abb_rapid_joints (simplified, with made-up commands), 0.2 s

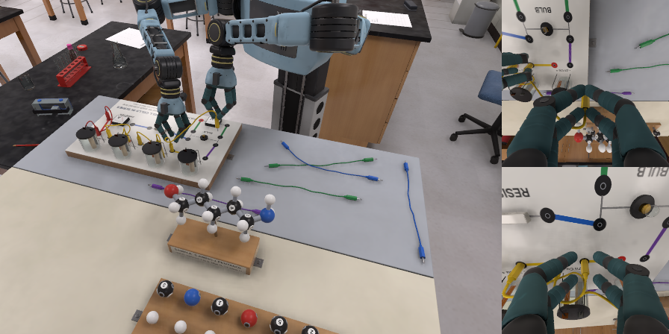R joints 85 45 -102 111 71 -63 -42, 479 -116 923, 24 16 -96, -39 92 5, 20, tips 19 -18 131, 19 18 131, -19 19 131, -19 -19 131. L joints 114 20 -107 116 -89 81 -152, 408 36 1048, 28 12 -95, -40 92 0, 0, tips 19 5 130, 19 -6 131, -19 -9 130, -19 8 130. Torso joints 747. Base. Camera 935 600 1585, -55 -45 -70, -65 76 2
T_ROB_R: MoveAbsJ [85.2,45.0,-102.5,110.5,70.8,-62.8,-42.3], v10, fine, tool0;
T_ROB_R: g_MoveTo 19.9;
T_ROB_R: Set_thumb [18.6,-18.0,131.2];
T_ROB_R: Set_index [18.6,18.1,131.0];
T_ROB_R: Set_middle [-18.6,18.8,131.1];
T_ROB_R: Set_ring [-18.6,-18.9,131.2];
T_ROB_L: MoveAbsJ [114.2,19.8,-106.7,116.1,-89.3,81.3,-152.3], v10, fine, tool0;
T_ROB_L: g_MoveTo 0.0;
T_ROB_L: Set_thumb [18.6,4.8,130.4];
T_ROB_L: Set_index [18.6,-5.7,130.6];
T_ROB_L: Set_middle [-18.6,-8.6,130.3];
T_ROB_L: Set_ring [-18.6,8.2,130.5];
Set_torso [746.9];
Set_base [0.0,0.0,0.0];

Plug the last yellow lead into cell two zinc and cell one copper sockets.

T_ROB_R: MoveAbsJ [89.5,49.9,-101.3,116.6,74.4,-66.1,-42.6], v150, fine, tool0;
T_ROB_R: g_MoveTo 20.1;
T_ROB_R: Set_thumb [18.6,-17.7,131.2];
T_ROB_R: Set_index [18.6,18.3,131.0];
T_ROB_R: Set_middle [-18.6,18.6,130.9];
T_ROB_R: Set_ring [-18.6,-18.0,131.0];
T_ROB_L: MoveAbsJ [112.6,17.2,-107.5,113.6,-90.5,80.3,-151.9], v60, fine, tool0;
T_ROB_L: Set_thumb [18.6,-6.8,124.5];
T_ROB_L: Set_index [18.6,13.0,120.7];
T_ROB_L: Set_middle [-18.6,8.9,121.5];
T_ROB_L: Set_ring [-18.6,-9.3,121.3];
Set_torso [750.2];
Set_base [-0.1,-0.2,0.0];
